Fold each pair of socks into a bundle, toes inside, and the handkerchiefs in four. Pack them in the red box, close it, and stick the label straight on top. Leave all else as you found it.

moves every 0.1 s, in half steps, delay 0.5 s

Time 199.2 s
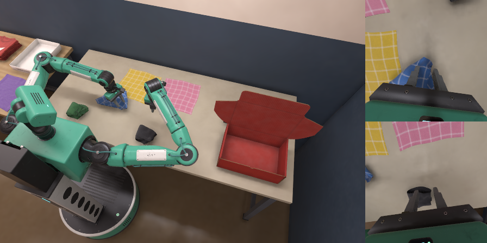C557 R471762437500600500595501470038e512736358 L409783470519598494440507421036e310726498

L470466527505536504500
L470466533505536504500
L467468540505534504500
L465470544505536504500e477492500
L463472548505536504500
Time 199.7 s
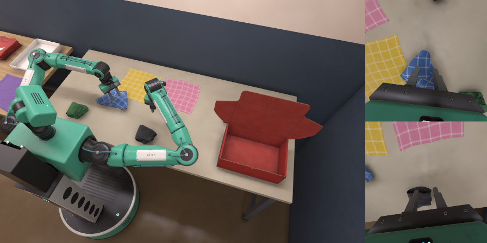C557 R471762437500600500595501470038e512736358 L404770473515599493423508437036e305720497

L460474553505536504500
L459478558505536504500
L455478564505534504500
L455480566505534504500
L453484570505536504500e474498499
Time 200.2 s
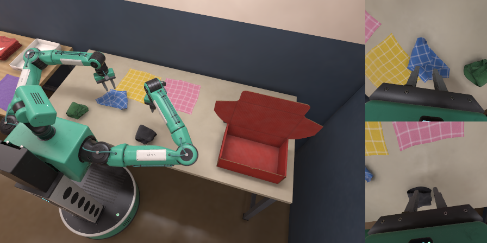C557 R471762437500600500595501470038e512736358 L396762484510599494406507467036e299718497

L451488574506536505500
L447488580506536505500
L445492584505536504500
L453496570504528502500
L475498536503514500500
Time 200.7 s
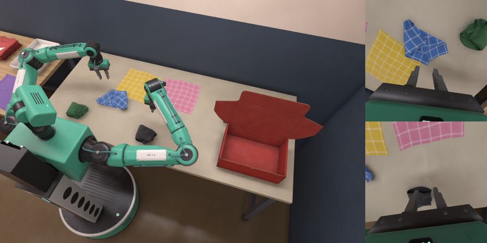C557 R471762437500600500595501470038e512736358 L384756501504600496400504500036e292719498

L493498508503504500500
hold
hold
hold
L508526487e504508502
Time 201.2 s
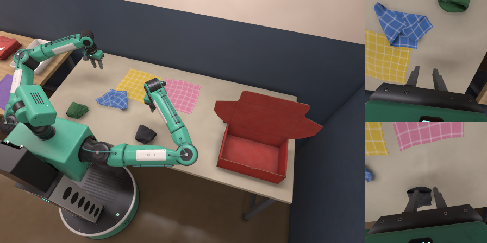C557 R471762437500600500595500470038e512736358 L372755521500600499404500529036e285721498

L519554476499498498496e506520505
L524568472
L522568473500496500496
L522566473
L521564474500498497500
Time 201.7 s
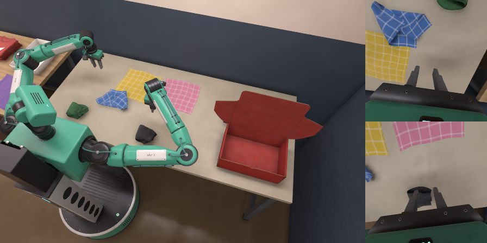C557 R471762437500600500595501470038e512736358 L372755521500600500404500530036e284721498

L521566472500498497500e512534506
L521566472499496498495e516532505
L522566473e521530504
L521562474499498498500
L512538483
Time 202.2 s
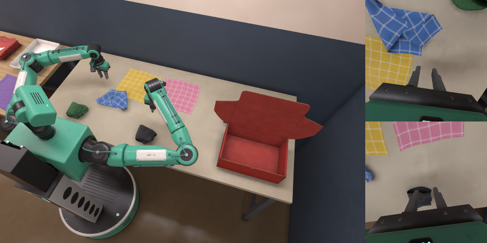C557 R471762437500600500595501470038e512736358 L379773514500600500404500527031e287728499

hold
hold
hold
hold
L502504499
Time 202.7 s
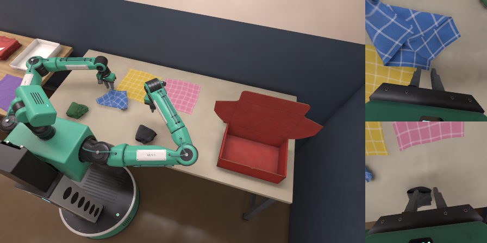C557 R471762437500600500595501470038e512736358 L385791507501600499403501525026e291736501

L503512498
L502516496
L499514498
L499512498
L497512500
hold
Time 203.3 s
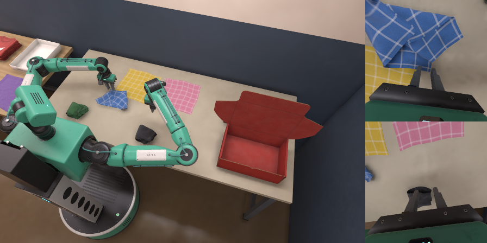C557 R471762437500600500595501470038e512736358 L385792507501600499403502525026e292738501

hold
hold
L497506500
L497506500500500500496
L499506498
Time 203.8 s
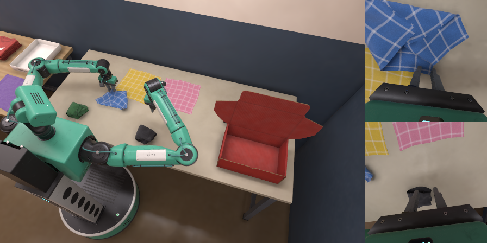C557 R471762437500600500595501470038e512736358 L386796507502600499403502525026e293740501

L500506497501500502495
L503506498
L503506498500500500495
hold
L502506496500500500497
hold
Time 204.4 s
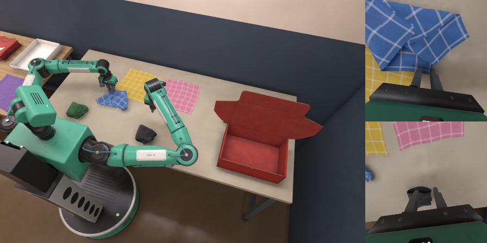C557 R471762437500600500595501470038e512736358 L386796507502600499403502525017e292740501

L503508498498500501495
L505508496
L502508496500500500500
L500508497
hold
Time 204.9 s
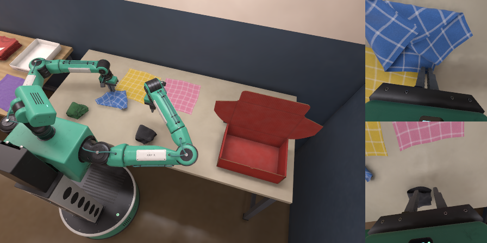C557 R471762437500600500595501470038e512736358 L387796507502600500403502525007e294740501

hold
hold
hold
hold
hold
hold
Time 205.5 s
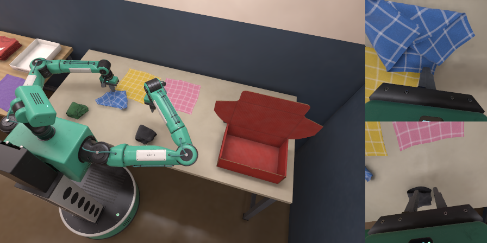C557 R471762437500600500595501470038e512736358 L388796506502600500403501525000e295740501

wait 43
L493498498500502503500
L489492498500504503500
L484492502
L480494503
L484500502
L493506500
L497508500
L496506501
L487506510e497494500
L478504521e487496500
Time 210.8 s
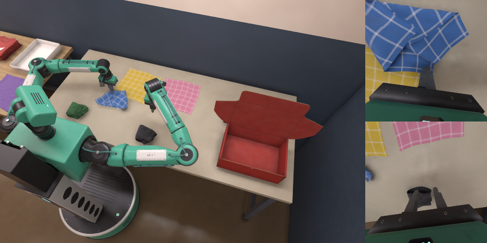C557 R471762437500600500595501470038e512736358 L386795507500600500404500526000e293739501

L472504526
L472504526
L472504526501500502500
L474504525
L474504525
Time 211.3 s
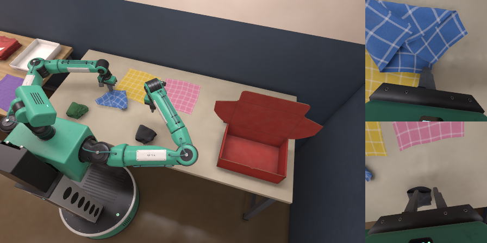C557 R471762436500600500595501470038e512736358 L384796508500600500404500527000e291739501

L472504526
L471504524
L474504522
L484494515
L495484504500500500515
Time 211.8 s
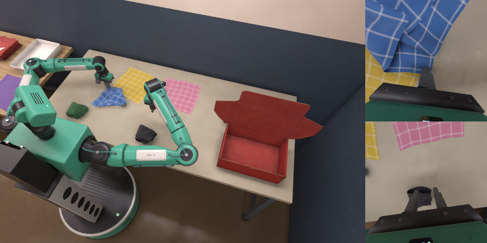C557 R471762437500600500595501470038e512736358 L378796515500600500404500527000e286739501

L506484498
L511488494500500500527
L511492494
L511492494500500500515
L511494494
